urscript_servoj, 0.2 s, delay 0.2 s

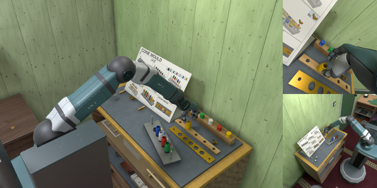R joints 94 54 83 6 0, 24 -676 949, 0 0 -100, -8 -100 0, 37, tips 15 20 124, 24 73 126, 7 73 125. Torso joints 741. Base. Camera -685 149 1918, 64 -47 -60, -60 -80 -1
servoj([1.6468, 0.9422, 1.4563, 0.0999, 0.0022])
rq_move(156)
set_thumb([0.015, 0.020, 0.124])
set_index([0.024, 0.073, 0.126])
set_middle([0.007, 0.073, 0.125])
set_torso([0.741])
set_base([0.000, 0.000, 0.0000])

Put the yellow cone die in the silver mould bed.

servoj([1.6484, 1.0081, 1.4359, 0.0543, 0.0010])
rq_move(186)
set_thumb([0.015, 0.026, 0.124])
set_index([0.024, 0.067, 0.126])
set_middle([0.007, 0.068, 0.125])
set_base([0.000, 0.000, 0.0001])
